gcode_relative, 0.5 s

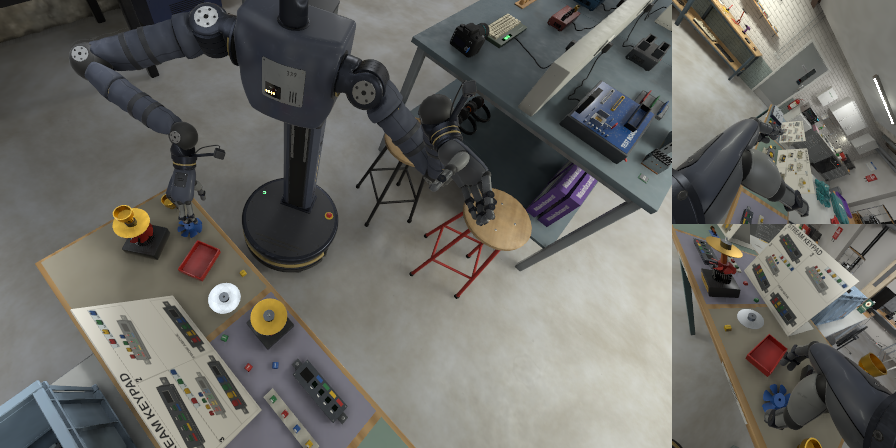R 443 -144 946, 1 11 -99, 99 13 2, 69, tips 15 5 124, 24 89 125, 7 89 126, -10 40 66, -22 39 60. L 429 485 1369, 100 -9 -3, -8 -99 14, 96, tips 15 12 123, 21 -106 124, 4 -106 125, -13 -107 122, -28 -104 102. Base. Camera 831 293 1847, -48 -2 -87, -31 94 14

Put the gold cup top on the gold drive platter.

T1 G91 G1 X-37.6 Y-100.5 Z-28.7 A-4.6 B0.2 C-0.1 S69.2
